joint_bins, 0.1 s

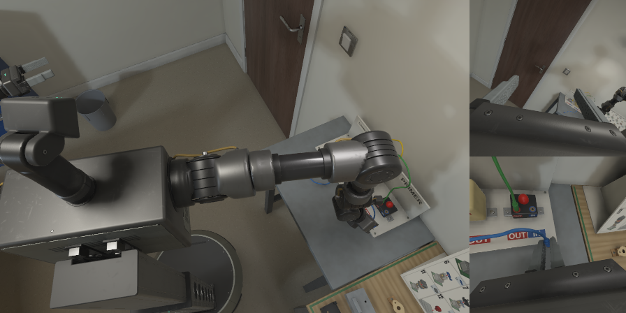R joints 21 99 -114 102 -4 -40 -25, 4 -777 81, -12 -60 -79, -89 -28 35, 11. L joints 44 51 -10 121 -53 9 -78, 535 207 518, 46 -88 -8, -83 -46 31, 110. Torso joints 905. Base. Camera -223 -325 1186, 46 -1 -89, -14 -99 -7

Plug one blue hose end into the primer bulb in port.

127 124 125 124 144 118 138 0 128 128 128 128 128 128 128 255 128 128 128 128
